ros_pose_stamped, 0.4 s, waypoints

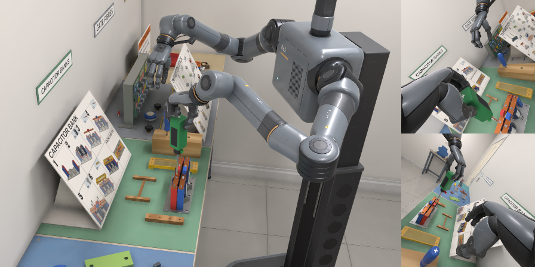R 502 -266 301, 11 18 -98, 56 80 21, 59, tips 17 9 124, 27 84 125, 6 84 125, -13 40 66. L 494 36 311, 10 -10 -99, -60 79 -14, 36, tips 14 -20 123, 26 -72 125, 6 -73 125, -14 -43 56. Base. Camera 799 1281 1056, -25 -82 -52, -97 25 6
right_pose: {position: {x: 0.5015, y: -0.2660, z: 0.3006}, orientation: {x: 0.296, y: 0.949, z: 0.103, w: 0.026}}
right_gripper: {position: 0.0586}
right_thumb: {thumb_x: 0.0167, thumb_y: 0.0090, thumb_z: 0.1239}
right_index: {index_x: 0.0270, index_y: 0.0842, index_z: 0.1251}
right_middle: {middle_x: 0.0056, middle_y: 0.0840, middle_z: 0.1247}
right_ring: {ring_x: -0.0131, ring_y: 0.0405, ring_z: 0.0662}
left_pose: {position: {x: 0.4937, y: 0.0362, z: 0.3105}, orientation: {x: -0.319, y: 0.945, z: -0.065, w: 0.028}}
left_gripper: {position: 0.0356}
left_thumb: {thumb_x: 0.0143, thumb_y: -0.0202, thumb_z: 0.1231}
left_index: {index_x: 0.0258, index_y: -0.0720, index_z: 0.1247}
left_middle: {middle_x: 0.0056, middle_y: -0.0728, middle_z: 0.1248}
left_ring: {ring_x: -0.0136, ring_y: -0.0429, ring_z: 0.0563}
base: {forward: 0.0000, left: 0.0000, turn_left: 0.000}

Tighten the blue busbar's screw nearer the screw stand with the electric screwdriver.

right_pose: {position: {x: 0.5011, y: -0.2660, z: 0.3009}, orientation: {x: 0.296, y: 0.949, z: 0.103, w: 0.026}}
right_gripper: {position: 0.0589}
right_thumb: {thumb_x: 0.0166, thumb_y: 0.0082, thumb_z: 0.1234}
right_index: {index_x: 0.0272, index_y: 0.0846, index_z: 0.1251}
right_middle: {middle_x: 0.0056, middle_y: 0.0841, middle_z: 0.1248}
right_ring: {ring_x: -0.0133, ring_y: 0.0403, ring_z: 0.0661}
left_pose: {position: {x: 0.4891, y: 0.0381, z: 0.3149}, orientation: {x: -0.276, y: 0.958, z: -0.066, w: 0.026}}
left_gripper: {position: 0.0203}
left_thumb: {thumb_x: 0.0233, thumb_y: -0.0653, thumb_z: 0.1041}
left_index: {index_x: 0.0249, index_y: -0.0500, index_z: 0.1175}
left_middle: {middle_x: 0.0056, middle_y: -0.0504, middle_z: 0.1160}
left_ring: {ring_x: -0.0135, ring_y: -0.0430, ring_z: 0.0564}
